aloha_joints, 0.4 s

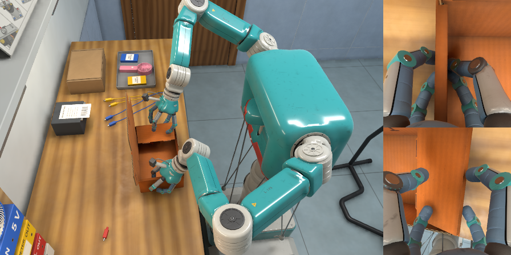R joints 116 46 -104 112 -93 47 43, 470 -54 87, 35 26 -90, -57 -71 -42, 62, tips 0 -37 123, 38 0 123, 0 38 123, -38 0 123. L joints 81 53 -81 122 -135 81 51, 501 165 27, 63 3 -78, 59 -67 45, 13, tips 0 7 122, 20 0 121, 0 -19 121, -6 0 121. Torso joints 377. Base. Camera 474 725 958, -11 -65 -75, -99 12 3
[1.415, 0.926, -1.413, 2.130, -2.361, 1.409, 0.895, 0.10, 0.000, 0.007, 0.122, 0.020, 0.000, 0.121, 0.000, -0.019, 0.121, -0.006, 0.000, 0.121, 2.022, 0.803, -1.818, 1.951, -1.617, 0.815, 0.749, 0.49, 0.000, -0.037, 0.123, 0.038, 0.000, 0.123, 0.000, 0.038, 0.123, -0.038, 0.000, 0.123, 0.377, 0.000, 0.000, 0.000]

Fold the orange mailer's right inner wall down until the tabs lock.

[1.360, 0.954, -1.437, 2.143, -2.452, 1.325, 0.893, 0.00, 0.000, 0.004, 0.120, 0.016, 0.000, 0.120, 0.000, -0.014, 0.120, -0.001, 0.000, 0.119, 2.018, 0.791, -1.823, 1.939, -1.617, 0.820, 0.743, 0.47, 0.000, -0.037, 0.123, 0.037, 0.000, 0.123, 0.000, 0.036, 0.123, -0.035, 0.000, 0.124, 0.375, 0.000, 0.000, 0.000]
